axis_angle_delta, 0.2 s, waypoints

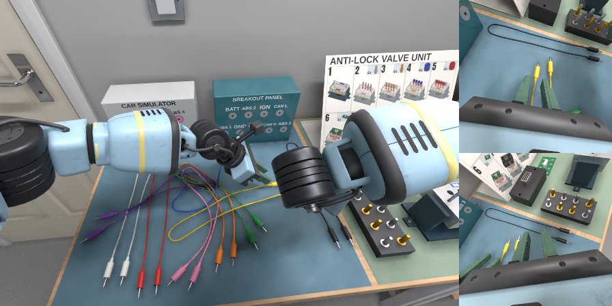R 468 -205 122, 44 -51 -74, -76 -65 0, 23. L 561 -93 52, 13 -66 -74, -98 -18 -1, 23. Base. Head 0 46. Camera 193 0 516, 70 0 -72, 0 -100 0

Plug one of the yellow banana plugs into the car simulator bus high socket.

right position: 0.0 0.0 0.0
left position: 0.1 -0.9 -0.6
base: 0.0 0.0 0.0
